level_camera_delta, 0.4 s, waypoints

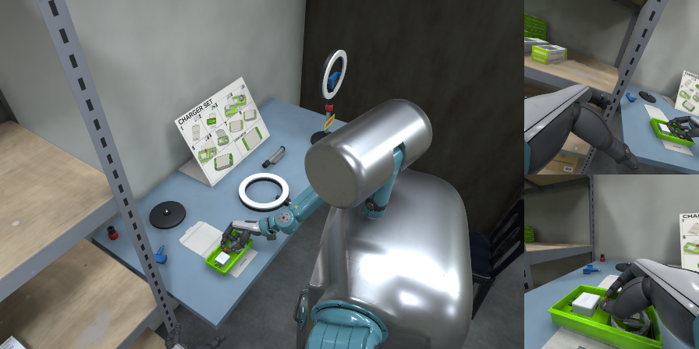R -133 1007 759, -60 67 -43, -76 -31 58, 2, tips 16 35 123, 16 58 125, 7 45 63. L -170 911 424, 20 49 85, 98 -1 -22, 96, tips 15 12 123, 21 -106 124, 4 -106 125. Base. Camera 1037, -1 67 74, 100 1 0

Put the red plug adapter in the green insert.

R500500500500500500501t500499500i500501500m500500500 L500500500t500500500i500500500m500500500 B500500500
